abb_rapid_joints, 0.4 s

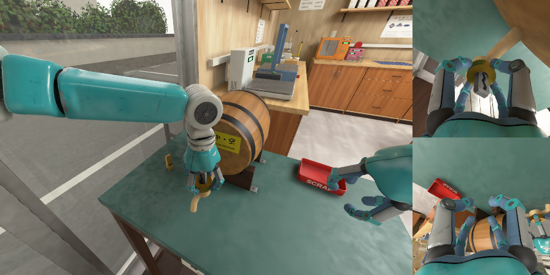R joints 32 63 -60 137 34 -81 14, 345 -254 213, 39 3 -92, 39 90 20, 40, tips 0 -26 123, 27 0 123, 0 27 123, -27 0 123. L joints 62 13 -77 71 64 -77 -140, 434 20 126, 0 -1 -100, 87 -49 1, 46, tips 0 30 123, 29 0 123, 0 -29 123, -29 0 123. Torso joints 653. Base. Head 2 34. Camera 162 2 450, 83 3 -56, 3 -100 0
T_ROB_R: MoveAbsJ [32.3,62.6,-60.0,136.9,34.4,-81.2,13.7], vmax, fine, tool0;
T_ROB_R: g_MoveTo 39.6;
T_ROB_R: Set_thumb [0.0,-26.4,122.9];
T_ROB_R: Set_index [26.6,0.0,123.3];
T_ROB_R: Set_middle [0.0,26.7,123.3];
T_ROB_R: Set_ring [-26.8,0.0,123.1];
T_ROB_L: MoveAbsJ [61.7,13.5,-77.2,70.7,64.4,-76.6,-139.6], vmax, fine, tool0;
T_ROB_L: g_MoveTo 45.7;
T_ROB_L: Set_thumb [0.0,30.0,123.1];
T_ROB_L: Set_index [29.5,0.0,123.1];
T_ROB_L: Set_middle [0.0,-29.1,122.8];
T_ROB_L: Set_ring [-29.2,0.0,122.9];
Set_torso [652.7];
Set_base [0.0,0.0,0.0];
Set_head [1.9,33.9];

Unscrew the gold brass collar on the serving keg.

T_ROB_R: MoveAbsJ [32.3,62.5,-60.0,137.0,34.4,-81.3,13.7], vmax, fine, tool0;
T_ROB_R: Set_thumb [0.0,-26.9,123.6];
T_ROB_R: Set_index [26.8,0.0,123.5];
T_ROB_R: Set_middle [0.0,26.8,123.5];
T_ROB_R: Set_ring [-26.8,0.0,123.5];
T_ROB_L: MoveAbsJ [60.9,13.2,-75.8,70.6,63.5,-77.6,-130.7], vmax, fine, tool0;
T_ROB_L: g_MoveTo 27.6;
T_ROB_L: Set_thumb [0.0,7.3,113.4];
T_ROB_L: Set_index [-1.0,0.0,108.0];
T_ROB_L: Set_middle [0.0,-0.1,108.7];
T_ROB_L: Set_ring [0.9,0.0,108.9];
Set_base [0.2,0.0,0.0];
Set_head [2.0,33.8];
